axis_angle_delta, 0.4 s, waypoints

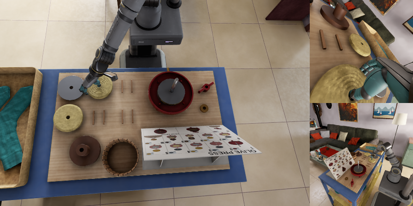R 451 -292 857, 2 -3 -100, 50 -87 4, 51, tips 13 9 105, 18 72 105, 3 72 105. Base. Camera 800 -89 1692, -30 11 -95, 8 99 9

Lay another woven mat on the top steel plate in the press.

position: 0.0 -0.1 2.9; gripper: 3.5; thumb: 0.0 1.2 -0.1; index: -0.1 -0.8 0.0; middle: 0.0 -0.6 -0.1
base: 0.0 0.0 0.0
